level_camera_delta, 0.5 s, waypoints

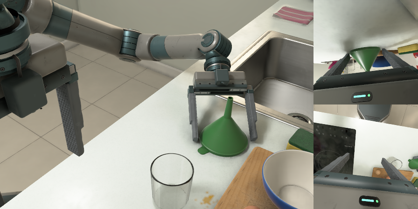R -152 322 284, 0 100 0, 60 0 80, 128. L 168 530 597, 1 47 -88, 100 0 2, 128. Camera 1446, 1 59 80, 100 -1 0

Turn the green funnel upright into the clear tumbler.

R500500500500500500500 L498500500500500500476
